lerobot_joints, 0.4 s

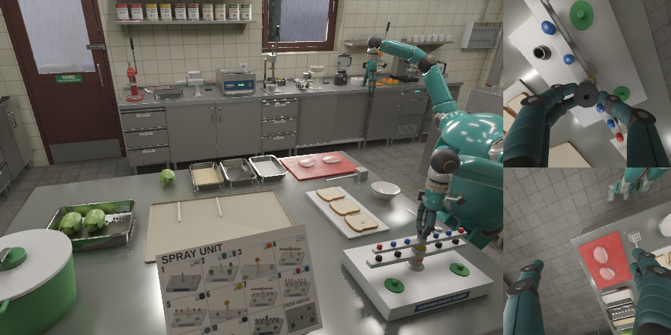R joints -2 147 14 63 -37 106 85, 386 -456 442, 0 0 -100, 0 100 0, 126, tips 0 -75 146, 12 74 147, -12 74 147. L joints 70 89 -42 72 -87 103 76, 464 547 204, 1 -1 -100, 28 96 0, 27, tips 0 23 145, 12 -21 146, -12 -20 146. Torso joints 469. Base. Camera 972 1377 812, 4 -90 -44, -100 -4 0
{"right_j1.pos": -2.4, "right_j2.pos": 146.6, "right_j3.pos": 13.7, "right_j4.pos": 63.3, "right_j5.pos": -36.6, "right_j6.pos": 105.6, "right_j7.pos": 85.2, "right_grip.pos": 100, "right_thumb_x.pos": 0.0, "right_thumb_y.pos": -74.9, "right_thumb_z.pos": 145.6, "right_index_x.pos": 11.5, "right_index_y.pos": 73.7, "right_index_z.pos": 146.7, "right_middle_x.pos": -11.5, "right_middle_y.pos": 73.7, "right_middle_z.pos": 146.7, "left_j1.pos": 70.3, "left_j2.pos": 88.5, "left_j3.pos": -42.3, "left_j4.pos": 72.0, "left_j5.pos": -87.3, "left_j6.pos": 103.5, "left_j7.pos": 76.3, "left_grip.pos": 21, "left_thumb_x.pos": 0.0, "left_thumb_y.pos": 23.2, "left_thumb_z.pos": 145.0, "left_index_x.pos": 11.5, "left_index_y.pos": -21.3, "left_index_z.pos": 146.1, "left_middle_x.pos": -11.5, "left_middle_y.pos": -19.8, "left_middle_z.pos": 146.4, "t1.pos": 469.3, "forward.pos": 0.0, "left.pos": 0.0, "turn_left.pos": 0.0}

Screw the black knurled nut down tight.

{"right_j1.pos": -2.4, "right_j2.pos": 146.6, "right_j3.pos": 13.7, "right_j4.pos": 63.4, "right_j5.pos": -36.7, "right_j6.pos": 105.6, "right_j7.pos": 85.2, "right_grip.pos": 100, "right_thumb_x.pos": 0.0, "right_thumb_y.pos": -74.9, "right_thumb_z.pos": 145.6, "right_index_x.pos": 11.5, "right_index_y.pos": 73.7, "right_index_z.pos": 146.7, "right_middle_x.pos": -11.5, "right_middle_y.pos": 73.7, "right_middle_z.pos": 146.7, "left_j1.pos": 69.9, "left_j2.pos": 88.5, "left_j3.pos": -41.6, "left_j4.pos": 71.9, "left_j5.pos": -87.6, "left_j6.pos": 103.9, "left_j7.pos": 24.7, "left_grip.pos": 9, "left_thumb_x.pos": 0.0, "left_thumb_y.pos": -7.1, "left_thumb_z.pos": 130.5, "left_index_x.pos": 11.5, "left_index_y.pos": 1.6, "left_index_z.pos": 137.2, "left_middle_x.pos": -11.5, "left_middle_y.pos": 3.1, "left_middle_z.pos": 136.9, "t1.pos": 469.4, "forward.pos": 0.0, "left.pos": 0.1, "turn_left.pos": 0.0}
